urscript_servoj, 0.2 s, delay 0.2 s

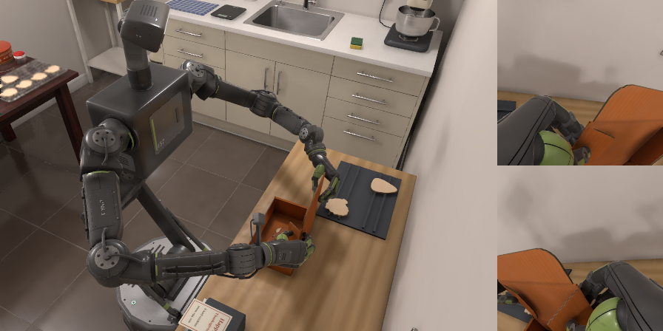R joints 64 49 -70 86 118 -30 23, 579 -106 164, -11 87 -47, 99 12 0, 24, tips 15 29 123, 21 67 124, 4 69 124, -12 66 122, -27 68 109. L joints 49 40 -49 90 86 -36 44, 584 72 159, -4 -88 -47, -100 5 0, 0, tips 14 -40 123, 20 -55 125, 4 -55 125, -13 -54 122, -28 -53 110. Torso joints 444. Base. Camera 724 -776 1012, -30 68 -66, 90 43 3
servoj([1.1115, 0.8527, -1.2247, 1.5030, 2.0523, -0.5190, 0.3998]) # right
rq_move(192) # right
set_thumb([0.015, 0.029, 0.123]) # right
set_index([0.021, 0.067, 0.124]) # right
set_middle([0.004, 0.069, 0.124]) # right
set_ring([-0.012, 0.066, 0.122]) # right
set_little([-0.027, 0.068, 0.109]) # right
servoj([0.8634, 0.6988, -0.8618, 1.5625, 1.5065, -0.6271, 0.7628]) # left
rq_move(255) # left
set_thumb([0.014, -0.040, 0.123]) # left
set_index([0.020, -0.055, 0.125]) # left
set_middle([0.004, -0.055, 0.125]) # left
set_ring([-0.013, -0.054, 0.122]) # left
set_little([-0.028, -0.053, 0.110]) # left
set_torso([0.444])
set_base([0.000, 0.000, 0.0000])

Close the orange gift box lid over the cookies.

servoj([1.1012, 0.8013, -1.1833, 1.4357, 2.1000, -0.5999, 0.3081]) # right
rq_move(204) # right
set_thumb([0.016, 0.032, 0.123]) # right
set_index([0.021, 0.065, 0.124]) # right
set_middle([0.004, 0.068, 0.125]) # right
set_ring([-0.012, 0.064, 0.122]) # right
set_little([-0.027, 0.067, 0.109]) # right
servoj([0.8632, 0.6979, -0.8633, 1.5649, 1.5019, -0.6254, 0.7679]) # left
set_thumb([0.015, -0.058, 0.116]) # left
set_index([0.020, -0.045, 0.121]) # left
set_middle([0.004, -0.048, 0.121]) # left
set_ring([-0.012, -0.053, 0.122]) # left
set_base([0.000, 0.000, 0.0001])
